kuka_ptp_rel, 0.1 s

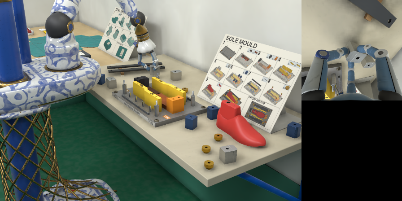R joints -38 44 -35 116 48 19 -6, 524 41 878, 24 -11 -97, 87 -41 26, 30, tips 0 -19 144, 23 11 145, -23 11 145. Torso joints 591. Base. Camera -428 -1516 1487, 47 79 -40, 85 -52 -1

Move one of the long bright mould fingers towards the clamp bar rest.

PTP_REL {A1 0.48, A2 0.24, A3 1.04, A4 0.38, A5 0.55, A6 -1.01, A7 -0.38}
GRIP(15.0)
SET_index({index_x 0.1, index_y 1.0, index_z 0.0})
